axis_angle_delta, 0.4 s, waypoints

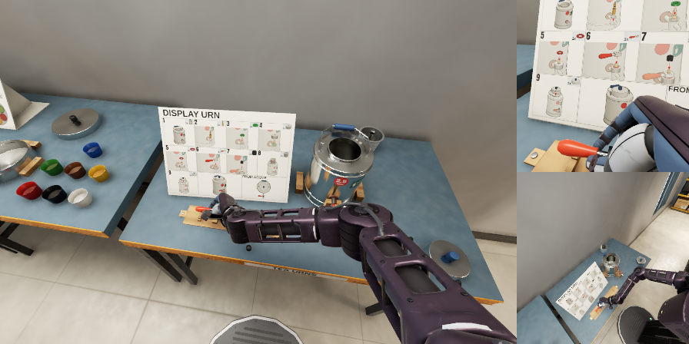R 445 211 62, 0 66 -75, 100 0 0, 1, tips 13 28 104, 13 48 105, 5 37 56, -8 33 51, -17 33 46. Base. Camera 126 12 676, 62 10 -78, 15 -99 0

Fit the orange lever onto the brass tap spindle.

position: 0.2 -8.1 4.0; rotation: 0.93 0.22 0.29 0.6; gripper: 0.0; thumb: 0.1 1.0 -0.3; index: 0.2 -0.9 -0.4; middle: 0.0 0.0 -0.2; ring: -0.1 0.0 -0.1; little: 0.0 0.0 -0.2
base: -0.1 0.0 0.0
